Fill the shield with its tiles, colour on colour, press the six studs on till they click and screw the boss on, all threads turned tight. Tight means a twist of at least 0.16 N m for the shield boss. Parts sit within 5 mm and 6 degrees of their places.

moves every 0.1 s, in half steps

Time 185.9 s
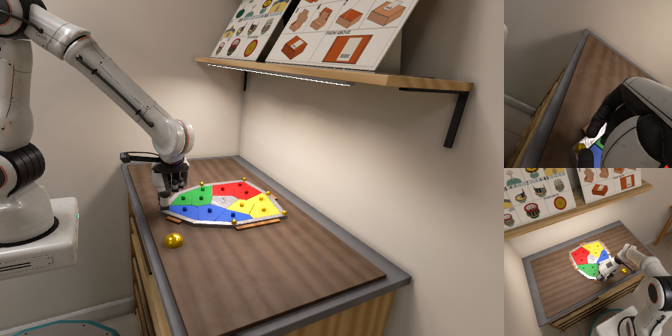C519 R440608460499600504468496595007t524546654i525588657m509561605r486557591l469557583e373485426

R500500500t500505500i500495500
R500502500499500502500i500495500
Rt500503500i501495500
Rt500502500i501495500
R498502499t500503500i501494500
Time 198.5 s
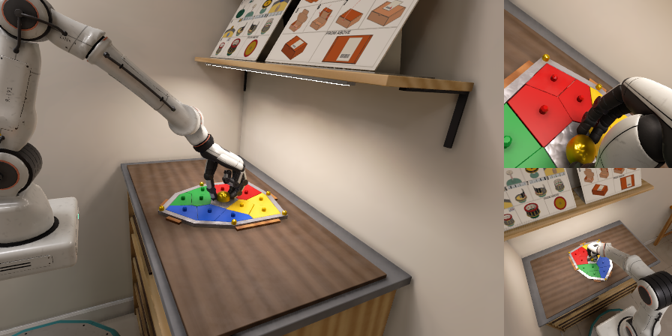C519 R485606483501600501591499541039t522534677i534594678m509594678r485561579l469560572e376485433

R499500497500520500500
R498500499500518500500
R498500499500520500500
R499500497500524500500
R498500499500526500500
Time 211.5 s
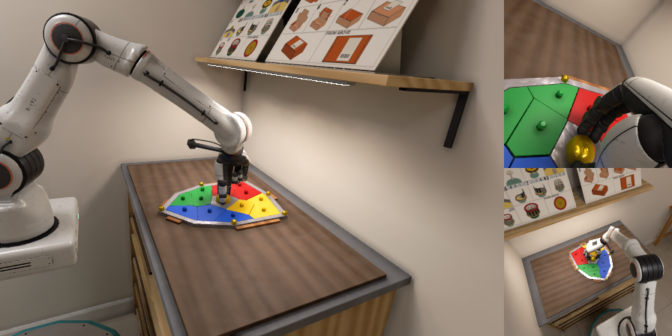C519 R485606483499600501508499600038t521536676i534595678m509595677r486557589l470556580e400495433

R498504499501594498500r500500496l501501496
R497504501501588498500r500501496l500501497
R497504501502578496500r500501496l500501497
R498504499500568496500
R498504499499554497500r500501496l500501497
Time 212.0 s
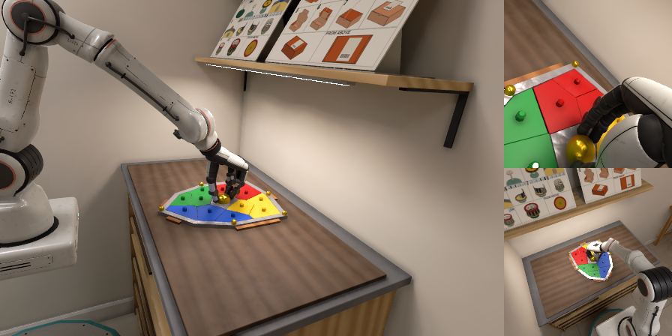C519 R485606483500600502573499569038t521536677i534594678m509595678r486558584l470558575e382487432

R498504499499542497500
R498504499498534499500
R498504499500528500500m500492497r499502498l500501498
R500504500501524498500
R498504499499522497500
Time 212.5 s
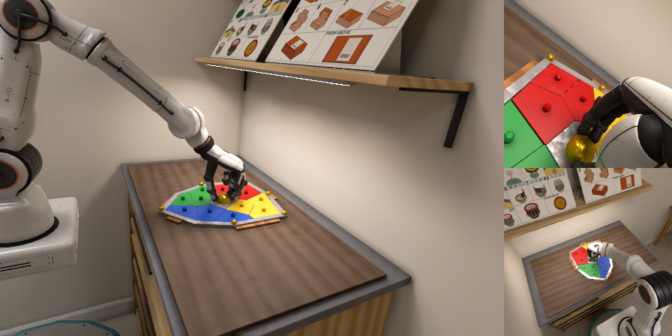C519 R485606482501600502589499545037t521536677i534595678m509595678r486560580l469560572e376486433

R498506499498520499500
R500504500500518500500
R500504500500518500500
R500504500500520500500
R500504500500522500500
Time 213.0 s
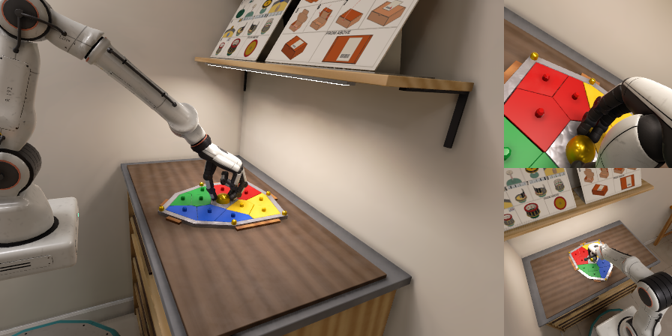C519 R485606482501600502596499528037t520536676i534595678m509595678r485560580l469560572e375485433

R498504499500524500500
R498504499500530500500
R500504500500536500500
R500504500497546501500
R501504498497556501500t505521495i499489497r500501499
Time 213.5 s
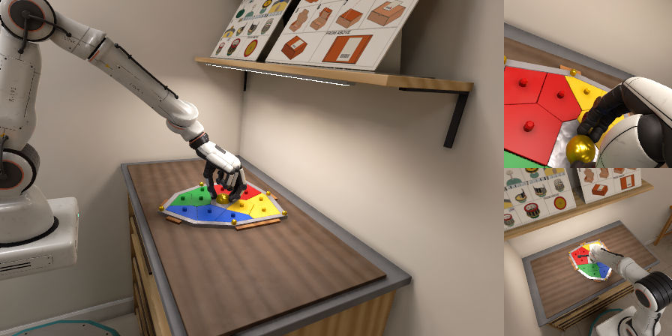C519 R485606482501600501600499493037t520536676i534595678m509596678r485560580l469560572e375486436

R501504498500568500500
R501504498500582500500t504520495i499490497
R500504500497594501500t503518496i498491498m500493498l501500501
R500504500497598501500t503513498i498494499m500495499r500500501l501499502
R500504500499598502500t502508499i499496499m500498500r500499503l501499503
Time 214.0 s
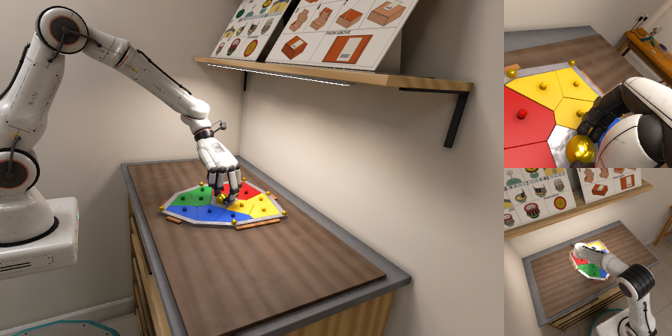C519 R485606482502600501564499423038t521536677i534595678m509595678r486561580l469559573e385491447

R501504498498600504500t502507499r500498505l501498504
R499504497498602504500
R498504499499602502500i499496499r500499504l501499503
R498506499501604503500t504508499l501499503
R497506496501606503500i499497499
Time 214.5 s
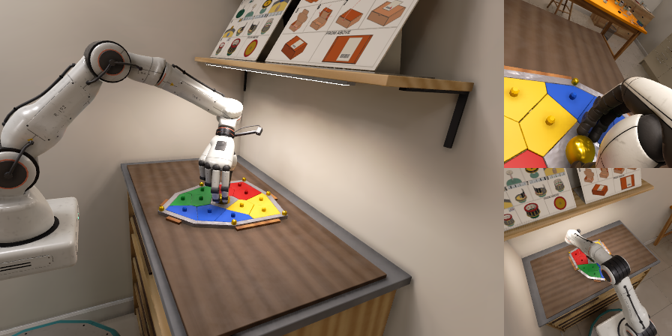C519 R485606482502600499473500404038t520536677i534594678m509597678r486558587l470557578e405506460

R497506496501604503500m499496498r500500501
R496508498503604504500
R496508498503598504500
R499506497503580504500
R499508497503560504500
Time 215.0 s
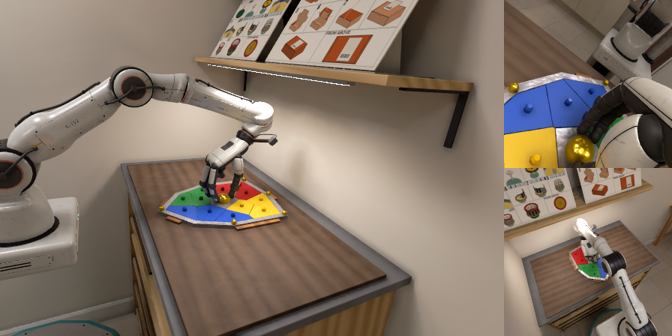C519 R485606482500600499410500456037t520536677i534595678m508595677r486559587l470556579e421521458

R497506496504530502500i499496499m500499500
R496506498502510501500
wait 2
R496502498t504505499i499498500
R496498498t501501500i500499500m500499500
R498496499t500499500i500501500m500501500
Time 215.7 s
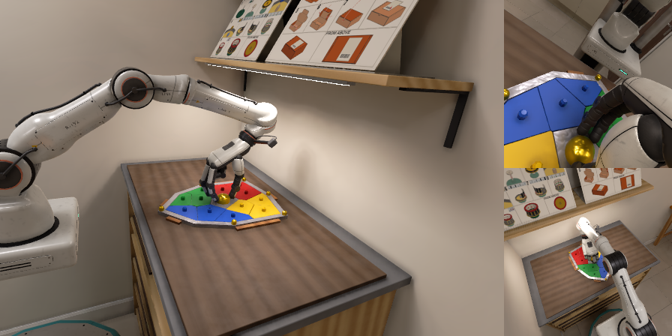C519 R485606482500600500407500463039t519535677i534595678m508595677r486559587l470556579e422521456

R498496499t500499500i500502500m500502500
Rt500498500i500502500m500503500
Rt500497500i500503500m500503500
Rt501495500i500506500m500506500r500500502l500500501
Rm500504500r500500503l500500502
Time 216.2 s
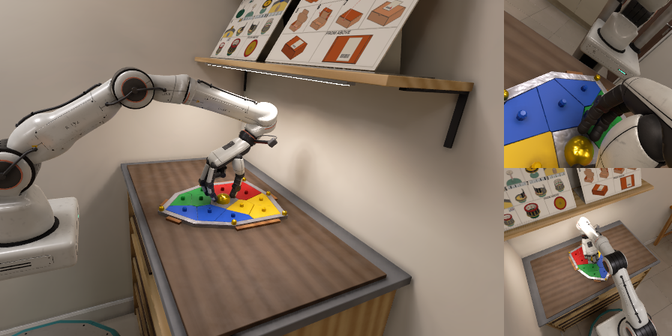C519 R485605482500600500407500464047t519531677i534599678m508600677r486558588l470556579e422521456

Rt501498499m500503500r500498504l500500502
R498496499i500502500r500499504l500500502
R498486499t501495500i500507500m501507501l500500502
R496476498t501489500i500512500m501512500r500500502l501500502
R484466492500498500500t501488500i500512500m500513500l501500502
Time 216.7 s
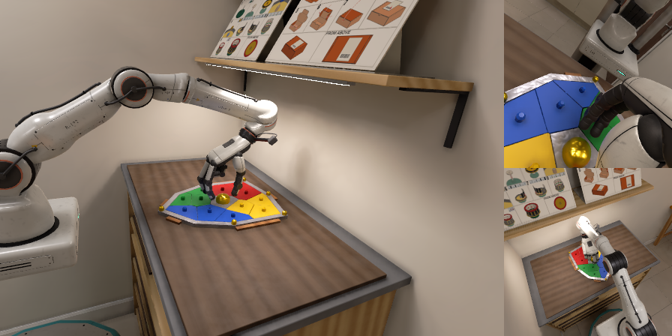C519 R484603482500600500407500464064t521524677i534609678m509609678r486557593l469556583e422521456

R466460483500492500500m500508500l501499502
R441458474500488500500
R423460467499484502500
R407460458499480502500
R396456453499476502500
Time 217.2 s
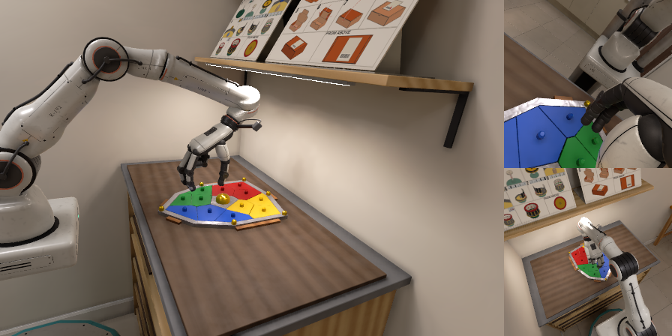C519 R468593475500600500412501452079t521516676i534616678m509617678r486557594l470555585e405502450

R398448454498478504500
R408440459497480505500
R431438469497486505500
R453440478498492504500
R473460486498496504500
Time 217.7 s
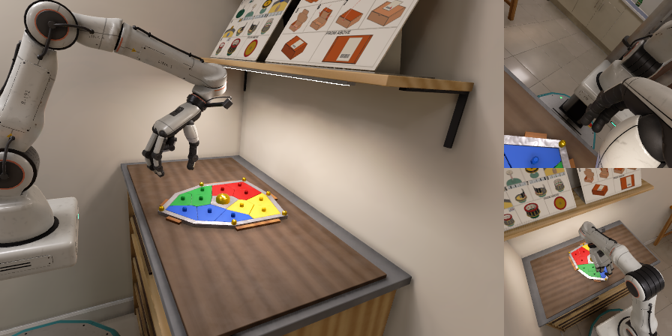C519 R447577466500600501421501439079t521516676i534617678m509617678r486557594l470555585e383488440

hold
R498500499496500503500
hold
hold
hold
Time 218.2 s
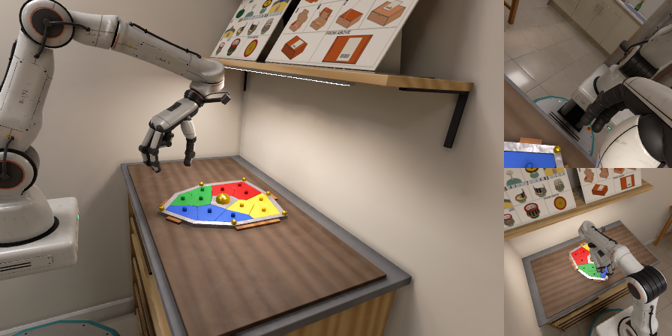C519 R446575465499600500421499438079t521516676i534617678m509617678r486557594l470555585e382488440

hold
hold
hold
hold
hold
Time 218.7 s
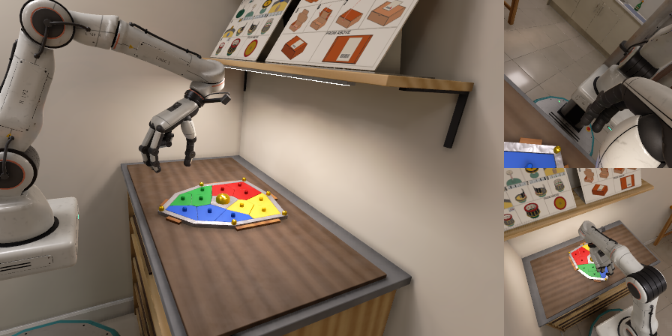C519 R446575465499600500421499438079t521516676i534617678m509617678r486557594l470555585e382488440

hold
hold
hold
hold
hold
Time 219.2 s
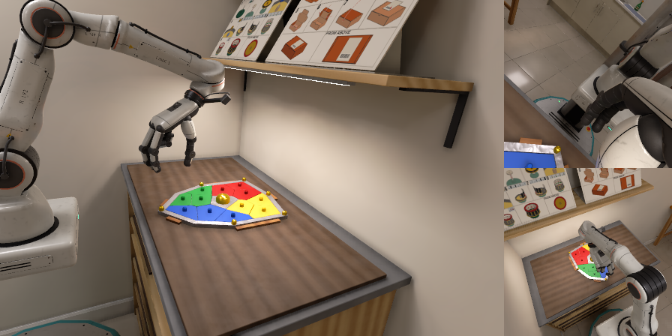C519 R446575465499600500421499438079t521516676i534617678m509617678r486557594l470555585e382488440

done
